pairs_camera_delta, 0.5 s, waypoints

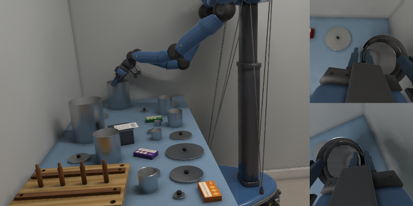R -248 -167 2142, -57 75 33, 18 -28 94, 21. L -273 -129 2005, -57 75 33, 19 -27 94, 21. Base. Camera 574, -8 -96 -27

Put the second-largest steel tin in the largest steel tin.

R: position x=+0 y=-5 z=+0 rotation rx=+0.1 ry=+0.0 rz=+0.0 grip=-21 | L: position x=-1 y=-4 z=-3 rotation rx=-0.1 ry=+0.0 rz=+0.0 grip=-21 | base forward=+0 left=+0 turn_left=+0.0
